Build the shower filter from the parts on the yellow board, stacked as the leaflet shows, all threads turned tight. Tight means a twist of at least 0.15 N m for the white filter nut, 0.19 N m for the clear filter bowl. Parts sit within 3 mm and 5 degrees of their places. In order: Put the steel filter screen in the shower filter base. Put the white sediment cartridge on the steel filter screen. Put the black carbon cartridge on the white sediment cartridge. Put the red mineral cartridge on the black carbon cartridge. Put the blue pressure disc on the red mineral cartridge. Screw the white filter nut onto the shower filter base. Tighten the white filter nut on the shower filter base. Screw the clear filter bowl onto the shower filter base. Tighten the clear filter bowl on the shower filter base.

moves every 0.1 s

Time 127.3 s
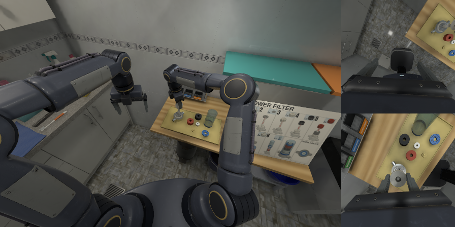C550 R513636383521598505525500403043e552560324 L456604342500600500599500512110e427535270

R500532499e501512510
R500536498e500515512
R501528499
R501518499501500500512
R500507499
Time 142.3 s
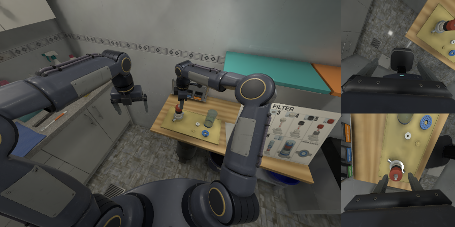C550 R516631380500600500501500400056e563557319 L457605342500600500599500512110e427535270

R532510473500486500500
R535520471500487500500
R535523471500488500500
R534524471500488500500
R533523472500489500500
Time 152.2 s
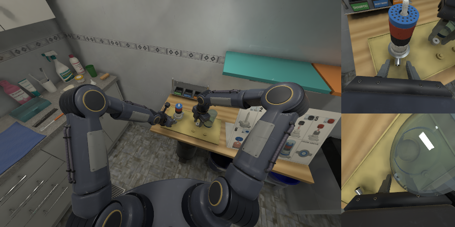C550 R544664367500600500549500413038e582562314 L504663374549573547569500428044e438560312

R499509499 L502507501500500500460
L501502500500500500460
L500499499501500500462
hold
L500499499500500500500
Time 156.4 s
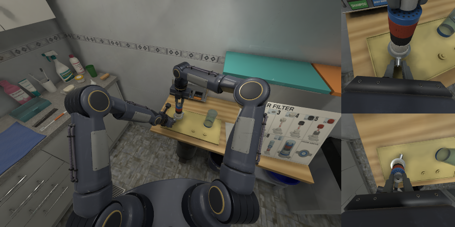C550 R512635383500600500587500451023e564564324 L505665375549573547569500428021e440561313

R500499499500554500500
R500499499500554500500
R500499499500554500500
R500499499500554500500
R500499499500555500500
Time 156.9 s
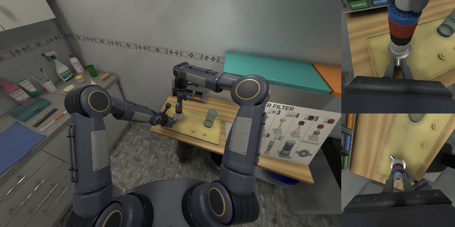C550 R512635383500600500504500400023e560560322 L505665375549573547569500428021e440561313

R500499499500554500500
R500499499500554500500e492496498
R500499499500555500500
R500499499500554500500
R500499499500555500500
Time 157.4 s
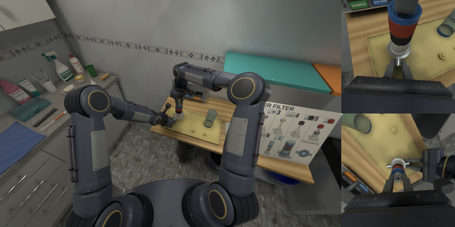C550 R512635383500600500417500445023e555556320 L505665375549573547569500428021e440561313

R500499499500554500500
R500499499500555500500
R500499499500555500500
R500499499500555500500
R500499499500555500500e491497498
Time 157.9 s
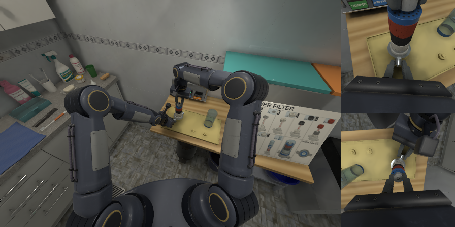C550 R512635383500600500405500532023e549553317 L505665375549573547569500428021e440561313

R500499499500555500500
R500499499500555500500
R500499499500555500500
R500499499500555500500
R500499499500554500500
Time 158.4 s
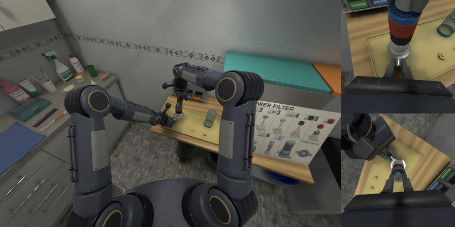C550 R513635383500600500478500598023e544551315 L505665375549573547569500428021e440561313

R500499499500555500500
R500499499500555500500
R500499499500554500500e489499498
R500499499500552500512
R500499499500532500500
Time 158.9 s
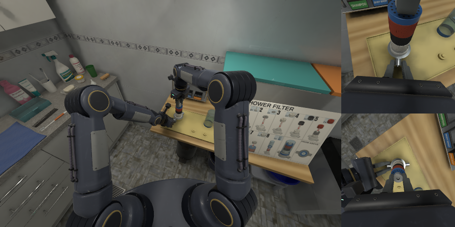C550 R513635383500600500578500563023e537550313 L505665375549573547569500428021e440561313

hold
hold
hold
hold
hold
R500499498500479500500
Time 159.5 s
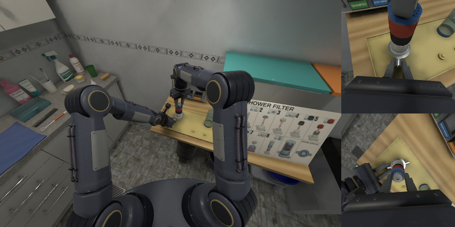C550 R513635383500600500584500554035e536550313 L505665375549573547569500428021e440562313

R500499498501457500500
R500499499501449500500
R500499499500448500500
R500500499500449500500
R500500499500448500500
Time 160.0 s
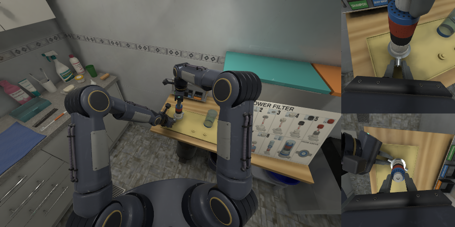C550 R513635383500600500510500600035e542550314 L505665375549573547569500428021e440562313

R500499499500448500500e513506507
R500499499500448500500
R500499499500448500500
R500499499500447500500
R500500499501447500500
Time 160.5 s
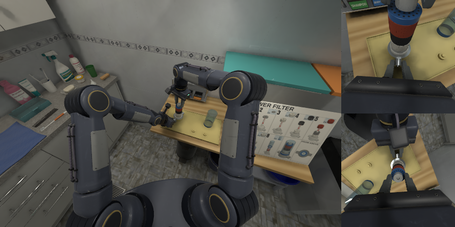C550 R513635383500600500423500564035e548553317 L505665375549573547569500428021e440561313

R500500499501448500500
R500499499500449500500
R499499499500448500500
R499500498500449500500e511509507
R500500498500448499500
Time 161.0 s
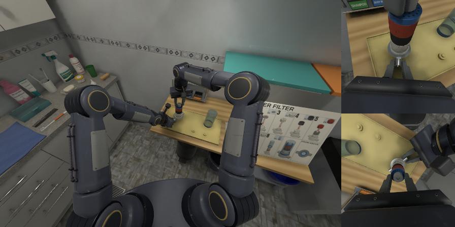C550 R512635383499600500404499472035e554556319 L505665375549573547569500428021e440561313

R501499499500448499500
R500499499500448500500
R500499499500449500500
R500499499500448500500
R499499499500448500500
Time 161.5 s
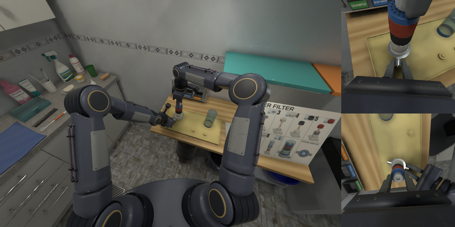C550 R512635383500600500470500405035e558559321 L505665375549573547569500428021e440561313

R500500499500448500500
R499499499501449500500e509510506
R500499499501449500500
R500499499500449500500
R499500498500448500500
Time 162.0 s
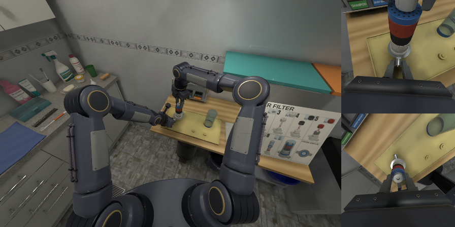C550 R512635383500600500562500422035e563563324 L504665375549573547569500428021e439561313

R500500498500448500500
R500499499500448500500
R500499499500448500500
R500499499500449500500
R500499499500449500500e506512507
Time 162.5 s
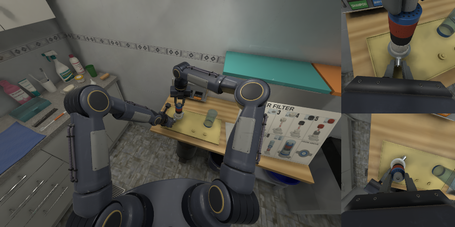C550 R513635383500600500600500508035e566567326 L505665375549573547569500428021e439561313

R499499499500452500465
R500500499500469500500
hold
R500499499501498500500
R500499499
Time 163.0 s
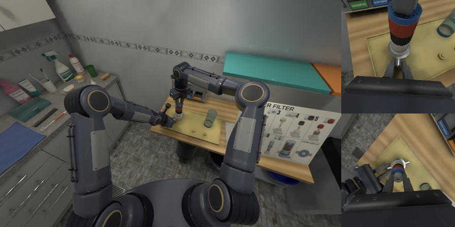C550 R512635383500600500586500552023e568570327 L505665375549573547569500428021e440561313

hold
hold
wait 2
R500499499500522500500
R500499499500544500500
R499499499500551500500
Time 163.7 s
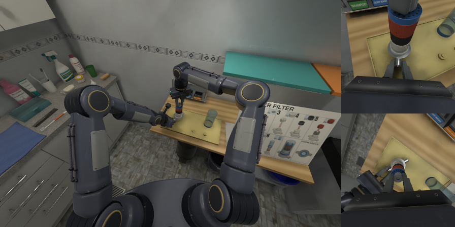C550 R513635383500600500598500522023e567568326 L505665375549573547569500428021e440561313

R499499499500551500500
R499499499500552500500e494494497
R500499499500552500500
R500499499500552500500
R500499499500551500500
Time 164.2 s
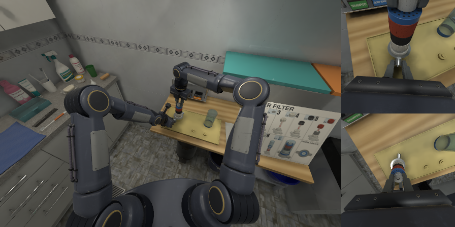C550 R512635383500600500573500432023e563564324 L505665375549573547569500428021e440561313

R500499499500552500500
R500499499500552500500e494495498
R500499499500553499500
R500499499500552499500
R500499499500551500500
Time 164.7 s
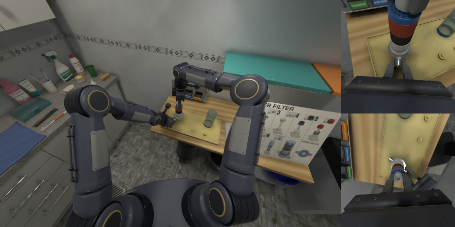C550 R512635383500600500494500400023e559560322 L505665375549573547569500428021e439562313

R500499499500552500500
R500499499500553499500
R500499499500553499500
R500499499500553500500e493496497
R500499499500552500500
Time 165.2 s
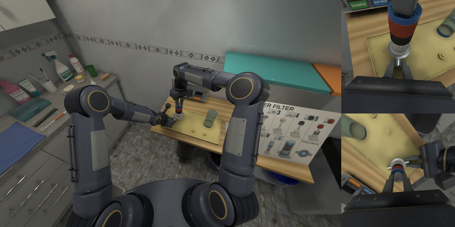C550 R513635383500600500409500458023e555556320 L505665375549573547569500428021e440562313

R500499499500551500500
R500499499500552500500
R500499499500552500500
R500499499500552500500
R500499499500552500500
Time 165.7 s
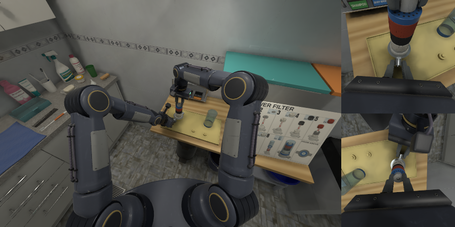C550 R513635383499600500414500550023e549553317 L505665375549573547569500428021e440561313

R500499499500553500500
R500499499500551500500e491498498
R500499499500551500500
R500499499500552500500
R500499499500553500500
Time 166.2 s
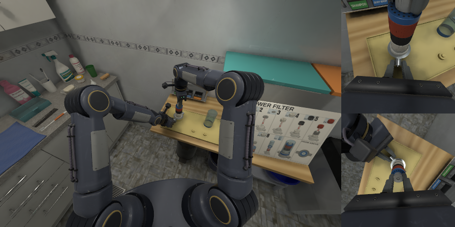C550 R513635383500600500494500600023e544551315 L505665375549573547569500428021e440561313

R500499499500552500500
R500499499500552500500
R500499499500552500500
R500499499500548500512e490500498
R500499499500530500500
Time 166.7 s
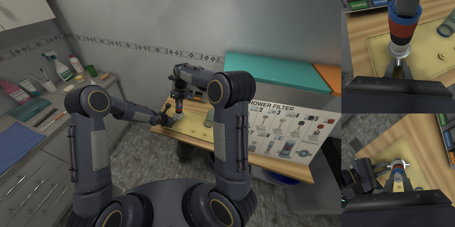C550 R513635383500600500573500568023e537550313 L505665375549573547569500428021e440561313

hold
hold
R500499499500500500500
hold
hold
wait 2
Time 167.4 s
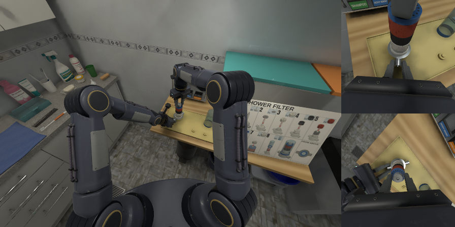C550 R513635383500600500584500554035e536550313 L505665375549573547569500428021e439561313

R500499498501478500500
R500499498501456500500
R500499499500448500500
R500500499500449500500
R500500499500448500500
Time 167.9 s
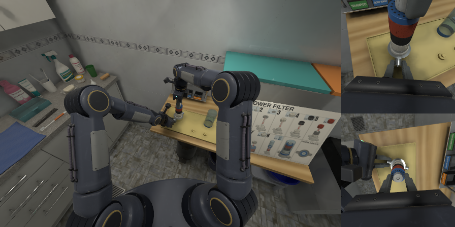C550 R513635383500600500528500596035e541550314 L505665375549573547569500428021e439561313

R500499499500449500500
R499499499500448500500
R500499499500448500500e513506507
R500499499500449500500
R500499499500448500500
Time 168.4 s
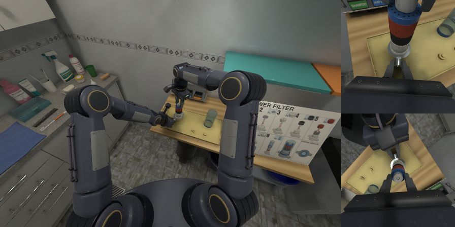C550 R512635383500600500437500578035e548552316 L505665375549573547569500428021e439561313

R500500499500448500500
R500500499500447500500
R500499499500448500500
R500499498500448500500
R500499498501449500500
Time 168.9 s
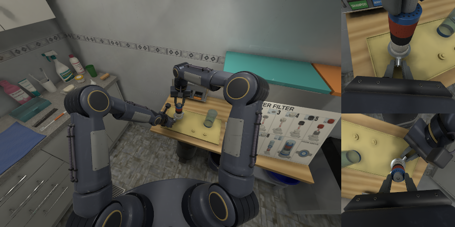C550 R513635383500600500400500491035e553555319 L505665375549573547569500428021e439561313

R500500499501448500500e511508507
R499499499500448500500
R500499499500448500500
R500499499500449500500
R500500499500449500500
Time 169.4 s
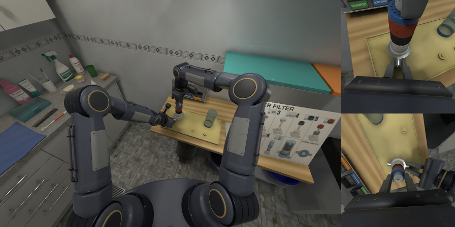C550 R513635383500600500452500412035e558558321 L505665375549573547569500428021e440561313

R499500499500448500500
R500499499501449500500
R500499499501449500500
R500499498500448500500e508511506
R500499499500448500500
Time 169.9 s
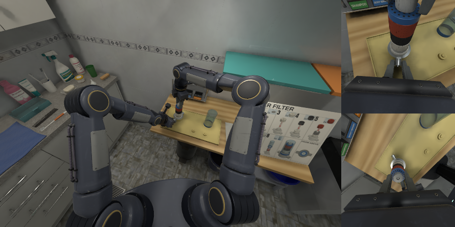C550 R512635383500600500546500411035e562562323 L505665375549573547569500428021e440561313

R500499499501448500500
R499499499501449500500
R499500499500448499500
R500500499500449500500
R500499499500449500500e507511506
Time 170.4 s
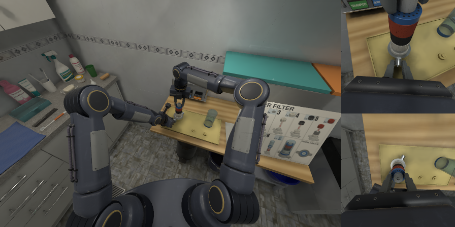C550 R512635383500600500599500488035e566566326 L505665375549573547569500428021e439561313

R500499499500448500500
R499499499500452500465
R500500498500469500500
hold
hold
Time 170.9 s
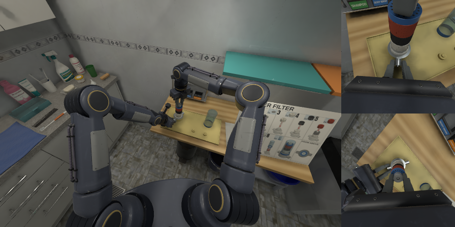C550 R513635383500600500586500552024e568570327 L505665375549573547569500428021e440561313

hold
R499499499500500500500
hold
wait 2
R500499499501523500500
R500499499501546500500
